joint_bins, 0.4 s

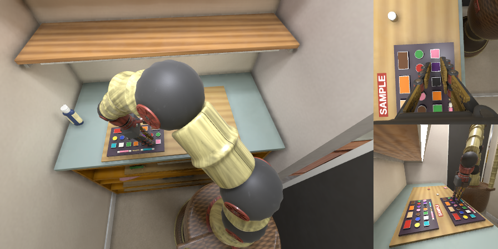R joints -37 15 28 94 -16 59 -32, 459 245 49, -6 -34 -94, -98 18 -1, 24. Torso joints 152. Camera 44 176 780, 52 -15 -84, -28 -96 0

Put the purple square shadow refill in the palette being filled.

128 128 128 128 128 128 128 75 128
